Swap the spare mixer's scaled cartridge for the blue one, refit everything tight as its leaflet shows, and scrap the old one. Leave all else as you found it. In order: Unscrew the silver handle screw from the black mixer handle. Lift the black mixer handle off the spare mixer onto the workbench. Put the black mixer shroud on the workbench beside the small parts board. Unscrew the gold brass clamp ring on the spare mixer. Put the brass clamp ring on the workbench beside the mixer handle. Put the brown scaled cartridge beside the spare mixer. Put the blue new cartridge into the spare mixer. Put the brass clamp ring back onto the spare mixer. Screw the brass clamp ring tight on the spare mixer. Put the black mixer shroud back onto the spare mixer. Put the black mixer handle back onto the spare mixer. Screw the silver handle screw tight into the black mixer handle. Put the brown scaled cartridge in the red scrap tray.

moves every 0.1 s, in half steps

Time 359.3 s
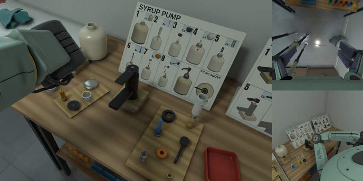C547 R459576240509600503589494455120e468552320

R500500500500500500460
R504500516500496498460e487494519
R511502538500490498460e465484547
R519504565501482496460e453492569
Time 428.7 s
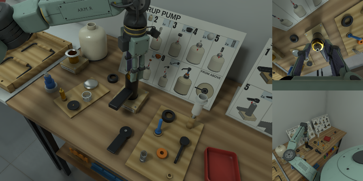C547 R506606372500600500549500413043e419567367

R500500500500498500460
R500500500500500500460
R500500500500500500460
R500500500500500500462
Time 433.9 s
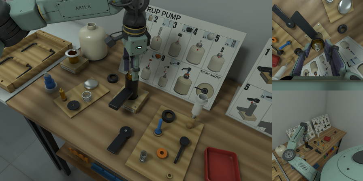C547 R506605372501600500478500597043e418565367

R500500500502614500500
R500500500500614500500e503512503
R500502500500614500500
R500500500500616500500e499490498
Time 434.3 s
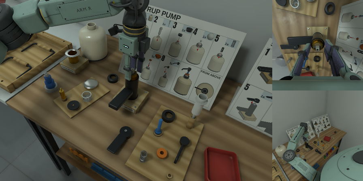C547 R506605372501600500560500580043e418568368

R500500500500614500500e499484498
R500498500500616500500
R500500500500614500500e503510503
R500502500500614500500e500498500
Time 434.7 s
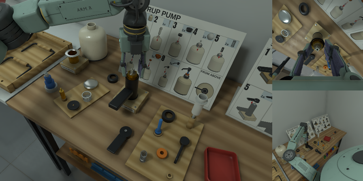C547 R506605372500600499600500505043e419567368

R500500500502614500500e497486497
R500500500500612500500e500494498
R500500500500612500500
R500500500500612500500e501512502
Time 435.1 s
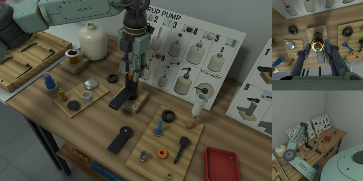C547 R506605372500600500569500427043e419567367

R500500500500576500500
R500500500500530500500
hold
hold
R500500500500500500460
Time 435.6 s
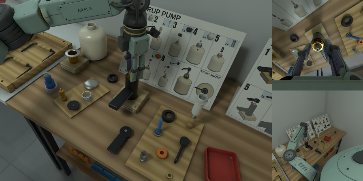C547 R506605372500600500550500413043e419568368

R500500500500500500460
R500500500500500500460
R500500500500500500464
hold
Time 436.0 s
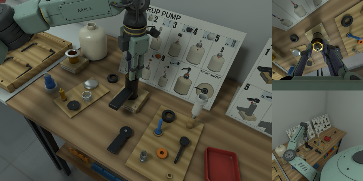C547 R506605372500600500549500413029e419568368

hold
R500500500500482500500
R500500500500436500500e496490499
R500500500500400500500
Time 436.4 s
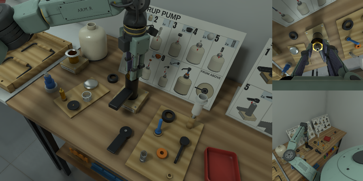C547 R506605372500600500567500425029e419567367

R500500500500386500500e497486497
R500500500500384500500
R500500500500386500500e495482497
R500500500500388500500
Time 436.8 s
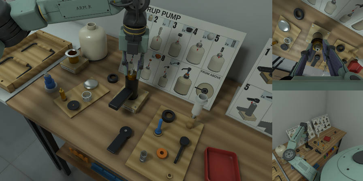C547 R506605372500600500600500502029e418564367

R500500500500384500500e495480495
R500500500500384500500
R500500500500386500500e497480495
R500500500500386500500
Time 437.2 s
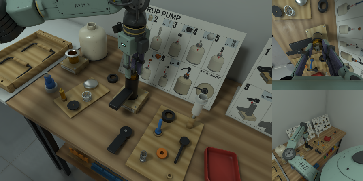C547 R506605372500600500563500578029e417560366

R500500500500384500500e498478493
R500500500500384500500
R500500500500386500500e500476492
R500500500500386500500e500494498
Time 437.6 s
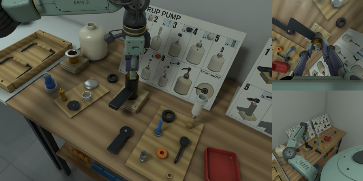C547 R506605372500600500480500598029e416555364

R500500500500386500500
R500500500500386500500
R500500500500386500500e502502500
R500500500500384500500
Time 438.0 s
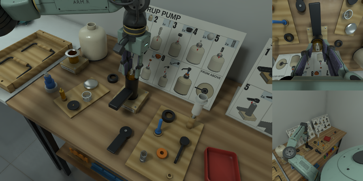C547 R506605372500600500412500547029e416555364

R500500500500386500500
R500500500500386500500e502502500
R500500500500386500500
R500500500500388500500e501502502
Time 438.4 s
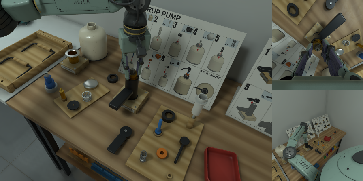C547 R506605372500600500407500464029e417555364

R500500500500384500500
R500500500500404500500
R500500500500448500500
hold
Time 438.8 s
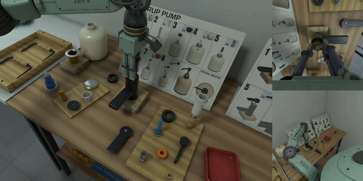C547 R506605372500600500449500414029e417554364

hold
R500500500500500500515
R500500500500500500514
hold
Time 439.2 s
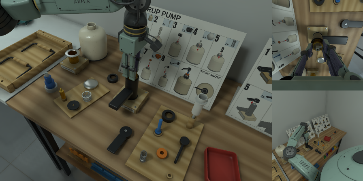C547 R506605372500600500450500414034e417554364

hold
R500500500500504500500
R500500500500540500500
R500500500500584500500
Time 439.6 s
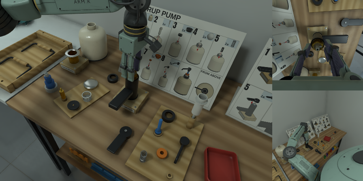C547 R506605372500600500439500420043e417555364

R500500500500610500500e502522509
R500500500500612500500
R500500498500614500500e502520507
R500502500500614500500
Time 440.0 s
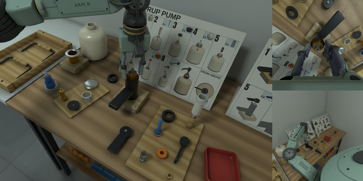C547 R506605372500600500400500492043e417560366

R500500500500616500500e503516505
R500500500500612500500
R500500500500612500500e505514503
R502502500500616500500
